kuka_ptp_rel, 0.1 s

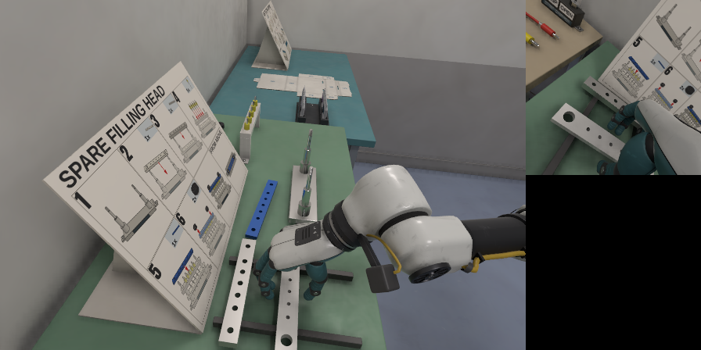R joints 27 1 71 -14 -63 25, 591 -279 25, 0 0 -100, 92 -39 0, 46, tips 15 16 124, 24 77 125, 6 77 125, -10 40 67, -21 39 60. Torso joints 436. Base. Camera 737 -9 470, -25 -77 -59, -96 27 6

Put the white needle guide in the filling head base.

GRIP(44.0)
SET_thumb({thumb_x 0.0, thumb_y 2.6, thumb_z 0.0})
SET_index({index_x 0.0, index_y -1.8, index_z -0.2})
SET_middle({middle_x 0.0, middle_y -2.6, middle_z 0.0})
